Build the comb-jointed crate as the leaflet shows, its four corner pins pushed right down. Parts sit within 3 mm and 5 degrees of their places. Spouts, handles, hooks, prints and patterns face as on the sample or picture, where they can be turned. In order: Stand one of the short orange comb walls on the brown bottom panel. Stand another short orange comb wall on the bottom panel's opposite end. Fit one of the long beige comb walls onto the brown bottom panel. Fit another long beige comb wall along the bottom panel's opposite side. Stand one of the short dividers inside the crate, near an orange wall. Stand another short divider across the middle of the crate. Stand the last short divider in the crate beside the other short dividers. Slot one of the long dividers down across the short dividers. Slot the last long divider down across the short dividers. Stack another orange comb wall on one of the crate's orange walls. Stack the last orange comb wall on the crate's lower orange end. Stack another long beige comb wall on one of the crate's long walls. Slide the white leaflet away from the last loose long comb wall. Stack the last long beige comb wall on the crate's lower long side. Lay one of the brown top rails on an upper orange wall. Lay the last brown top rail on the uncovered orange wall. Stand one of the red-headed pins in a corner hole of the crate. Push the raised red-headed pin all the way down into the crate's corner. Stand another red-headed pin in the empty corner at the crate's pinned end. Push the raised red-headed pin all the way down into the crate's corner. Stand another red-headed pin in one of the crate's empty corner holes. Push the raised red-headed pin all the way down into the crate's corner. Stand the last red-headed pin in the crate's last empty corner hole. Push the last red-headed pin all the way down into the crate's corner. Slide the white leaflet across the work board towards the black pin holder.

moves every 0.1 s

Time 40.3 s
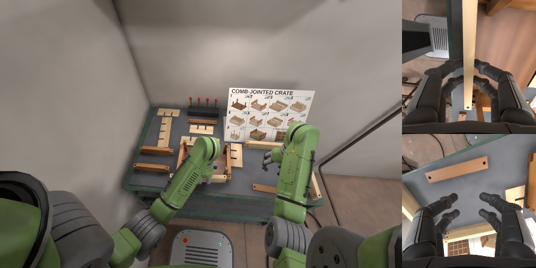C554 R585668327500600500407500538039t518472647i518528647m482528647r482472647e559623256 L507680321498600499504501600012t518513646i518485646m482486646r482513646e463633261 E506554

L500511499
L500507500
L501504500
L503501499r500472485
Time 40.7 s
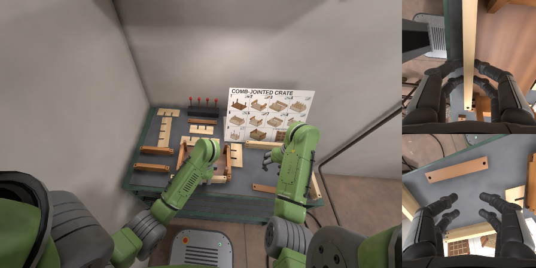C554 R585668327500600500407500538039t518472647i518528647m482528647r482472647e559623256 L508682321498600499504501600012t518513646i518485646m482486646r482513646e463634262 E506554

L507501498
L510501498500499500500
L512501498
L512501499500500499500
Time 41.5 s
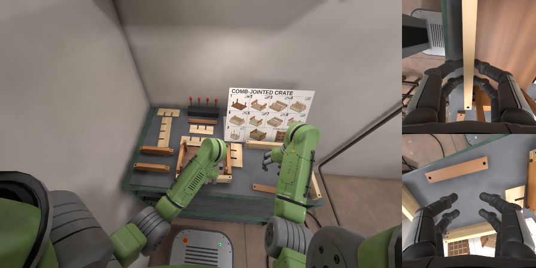C554 R585668327500600500407500538039t518472647i518528647m482528647r482472647e559623257 L514682322499600499504501600012t518513646i518485646m482486646r482513646e465634264 E506554

L500500507500503500500
L500500507500504500500
L499499505500503499500
L499498502
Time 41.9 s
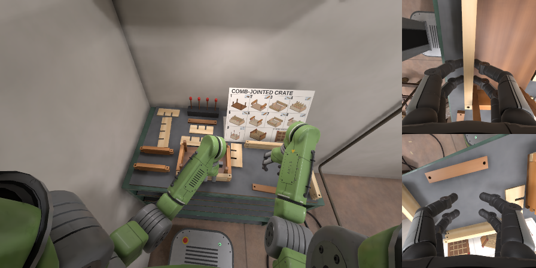C554 R585668327500600500407500538039t518472647i518528647m482528647r482472647e559623256 L514682324500600499508501600011t519513646i518485646m482486646r482513646e466634266 E506554

L498498500500501499500
L497498499i500533481
hold
L498500499
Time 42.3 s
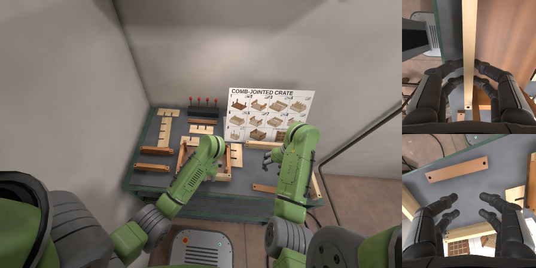C554 R585668327500600500407500538039t518472647i518528647m482528647r482472647e559623256 L513682324500600499509501600011t519513646i518485646m482486646r482513646e466634265 E506554

L499500499500500501500
L500500499
L500500499
hold
L499500499
hold
Lt500483492i500526487m500523489r500479490
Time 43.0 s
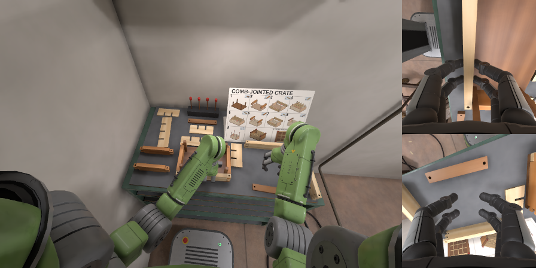C554 R585668327500600500407500538039t518472647i518528647m482528647r482472647e559623256 L513682324499600499509501600011t519513646i518485646m482486646r482513646e466634266 E506554

Lt500494498i500509497m500508498r500492498
Lt500501500i500499500m500499500r500501500
L499500499500500501500t500501500i500499500m500499500
Lt500502500i500499500m500499500r500501500
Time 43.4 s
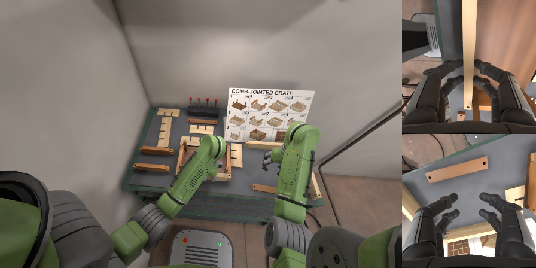C554 R585668327500600500407500538039t518472647i518528647m482528647r482472647e559623256 L513682324498600499509501600016t519515647i518483646m482483646r482515646e466633266 E506554

Lt500502500i500499500m500499500r500502500
Lt500503500i500497500m500497500r500503500
Lm500497499r500503499
Lt500502500m500498500r500502500
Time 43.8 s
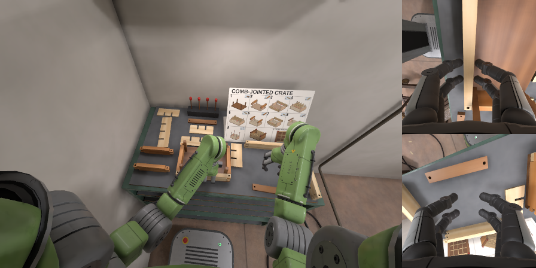C554 R585668327500600500407500538039t518472647i518528647m482528647r482472647e559623256 L513682324498600499509501600022t519518647i518480647m482481646r482518646e466633266 E506554

Lt500502500r500502500
hold
Lm500499500
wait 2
R500500502500502500500t500505500i500495500m500495500r500505500 L500495499
R502500505500505500500t500507498i500490497m500490497r500510497 L500489499
R504501509500509500500t500501500i500498500m500498500r500502500 L499483500
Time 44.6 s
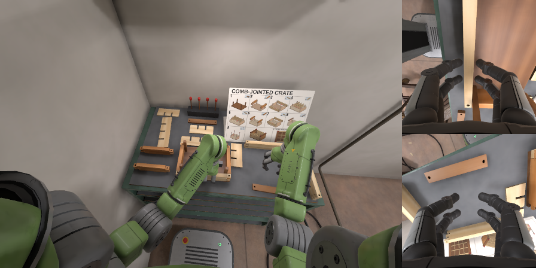C554 R586668328500600500409500541031t518476646i518523646m482523646r482477646e559623258 L513680324498600499509501600024t519520647i518480647m482479646r482520646e467633266 E506554

R506502513500513500500t500504500i500494499m500494499r500506499 L499479500
R507503517500516500500t500510497i500485495m500485495r500515495 L499477499
R509502519500518500500t500501500i500498500m500498500r500502500 L500478499
R509503520500519500500t500496501i500506502m500506502r500494502 L500486499
